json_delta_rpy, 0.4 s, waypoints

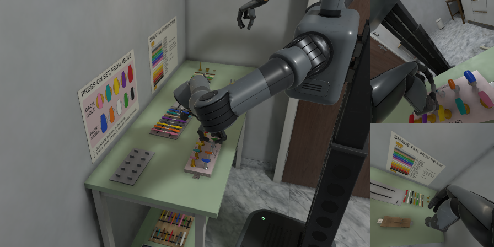R 437 -423 353, -1 0 -100, 97 -25 0, 22, tips 17 28 124, 25 66 125, 6 66 124, -13 40 66. L 351 176 68, -1 0 -100, 94 35 -1, 10, tips 17 -27 108, 26 -64 109, 6 -44 71, -13 -40 63. Base. Camera -5 1107 790, 38 -75 -54, -89 -45 0

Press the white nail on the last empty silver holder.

{"right": {"position": {"x": 0.0, "y": -0.2, "z": -0.1}, "grip": 0.23, "thumb": {"thumb_x": 0.1, "thumb_y": -0.8, "thumb_z": 0.0}, "index": {"index_x": 0.1, "index_y": 0.0, "index_z": 0.0}, "middle": {"middle_x": 0.0, "middle_y": 0.1, "middle_z": 0.0}, "ring": {"ring_x": -0.2, "ring_y": 0.0, "ring_z": 0.1}}, "left": {"position": {"x": 0.9, "y": 1.4, "z": -9.5}, "rotation": {"roll": 0.0, "pitch": 0.0, "yaw": -0.5}, "grip": 0.08, "thumb": {"thumb_x": 0.3, "thumb_y": -1.5, "thumb_z": -0.8}, "index": {"index_x": 0.1, "index_y": 1.4, "index_z": -0.4}, "middle": {"middle_x": 0.0, "middle_y": 0.1, "middle_z": 0.7}, "ring": {"ring_x": 0.1, "ring_y": 0.0, "ring_z": -0.1}}, "base": {"forward": 0.1, "left": 0.1, "turn_left": 0.0}}
